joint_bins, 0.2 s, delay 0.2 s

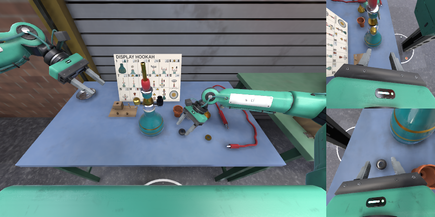R joints 86 49 -100 117 -67 59 -62, 436 -104 51, -29 50 -81, 87 50 0, 63. L joints 122 69 -111 109 -35 78 -70, 477 260 282, -19 -68 -71, -96 26 0, 56. Torso joints 471. Base. Head 0 48. Camera 133 0 541, 67 0 -75, 0 -100 0

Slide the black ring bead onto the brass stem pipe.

125 127 127 127 125 126 127 146 128 128 128 128 128 128 128 129 128 128 128 128 128 128
